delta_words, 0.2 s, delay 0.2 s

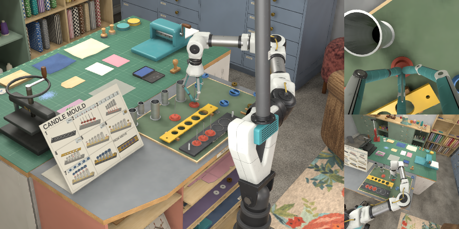R 115 1372 2213, 0 100 0, 98 0 -18, 0, tips 0 -6 199, 6 4 199, -5 3 199. Base. Camera 2275, 0 55 83, 100 -1 0

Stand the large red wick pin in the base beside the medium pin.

R right 7 up 30 near 16t500503499i495497498m505497498 B500500500
